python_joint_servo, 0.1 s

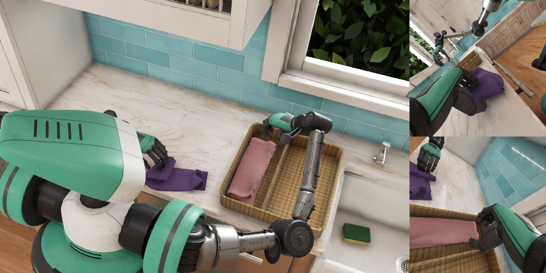R joints 63 53 -26 81 96 -87 -43, 563 -299 1064, 9 15 -99, 48 86 17, 44, tips 15 17 124, 21 77 125, 4 76 126, -12 77 121, -27 78 109. L joints 82 63 -90 113 139 -44 -75, 392 57 942, -3 -44 -90, 7 90 -44, 43, tips 15 -18 124, 21 -76 126, 4 -76 125, -12 -76 122, -27 -80 109. Torso joints 253. Base. Camera -384 -431 2030, 65 25 -72, 39 -92 2
right.servo_j([1.105, 0.917, -0.462, 1.406, 1.672, -1.511, -0.754])
right.gripper.move(0.044)
right.move_thumb(0.015, 0.017, 0.124)
right.move_index(0.021, 0.077, 0.125)
right.move_middle(0.004, 0.076, 0.126)
right.move_ring(-0.012, 0.077, 0.121)
right.move_little(-0.027, 0.078, 0.109)
left.servo_j([1.423, 1.102, -1.566, 1.980, 2.426, -0.775, -1.309])
left.gripper.move(0.043)
left.move_thumb(0.015, -0.018, 0.124)
left.move_index(0.021, -0.076, 0.126)
left.move_middle(0.004, -0.076, 0.125)
left.move_ring(-0.012, -0.076, 0.122)
left.move_little(-0.027, -0.080, 0.109)
torso.move(0.253)
base.move(0.000, 0.000, 0.000)

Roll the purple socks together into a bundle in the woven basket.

right.servo_j([1.105, 0.916, -0.462, 1.404, 1.672, -1.511, -0.754])
right.move_middle(0.004, 0.077, 0.125)
right.move_little(-0.027, 0.079, 0.109)
left.servo_j([1.418, 1.091, -1.569, 1.978, 2.421, -0.765, -1.306])
left.gripper.move(0.036)
left.move_thumb(0.015, -0.020, 0.124)
left.move_index(0.021, -0.071, 0.126)
left.move_middle(0.004, -0.071, 0.125)
left.move_ring(-0.012, -0.071, 0.122)
left.move_little(-0.027, -0.076, 0.109)
